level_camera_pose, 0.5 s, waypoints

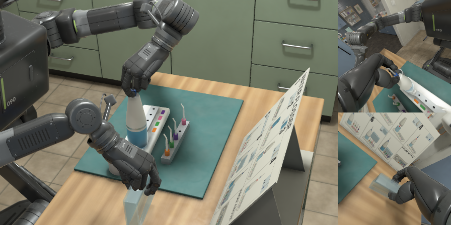R -99 847 861, 0 100 0, 96 0 -28, 28, tips 15 24 124, 23 67 126, 7 67 126, -10 43 56, -22 42 51. L -119 750 1114, -21 98 7, 71 10 69, 5, tips 15 -35 124, 23 -54 125, 6 -56 125, -10 -43 56, -22 -41 51. Base. Camera 954, -2 60 80, 100 4 0
R475712465500600500596500472028t500500500i500500500m500500500r500500500l500500500 L470688529479598507571510569005t500500500i500500500m500500500r500500500l500500500 B500500500

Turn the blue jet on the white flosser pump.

R475712465500600500596500472013t503515497i499491498m500494498r500499500 L470688529480598509578511561000t499490497i499505498m500505498r500501501l501500500
